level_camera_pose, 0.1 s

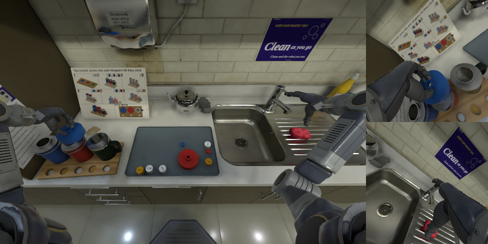R 484 427 428, 0 98 21, -1 -21 98, 96, tips -12 -11 117, 26 138 102, 4 140 113, -16 134 108, -36 121 88. L -482 452 357, 0 100 0, -3 0 -100, 22, tips 14 -27 124, 24 -64 125, 6 -63 125, -10 -43 56, -22 -42 51. Base. Head 0 49. Camera 650, 0 75 66, 100 0 0
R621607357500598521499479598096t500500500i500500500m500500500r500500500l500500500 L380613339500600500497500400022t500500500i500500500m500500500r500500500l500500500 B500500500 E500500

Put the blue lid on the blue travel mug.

Ri500501499m499500500r500499500 L367613336500600500498500400006t501486496i499508498m500505498
